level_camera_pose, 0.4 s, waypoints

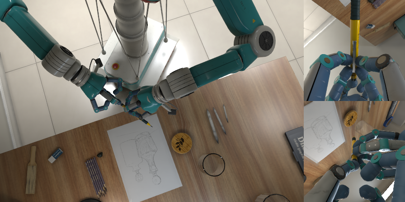R -108 792 172, 69 60 -41, 39 -78 -49, 5, tips 0 0 123, 19 0 91, 0 19 91, -19 0 91. L -71 812 154, -71 67 -20, 38 12 -92, 10, tips 0 10 121, 13 0 122, 0 -13 122, -11 0 122. Camera 1027, 0 98 21, 100 0 0
R473698293569560459539422451005t500500500i500500500m500500500r500500500 L482703288429567480538512408010t500500500i500500500m500500500r500500500

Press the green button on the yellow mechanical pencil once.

R474699292569560459539422451006 L482703288429567480538512408000t500491495i484500490m500516490r516500490
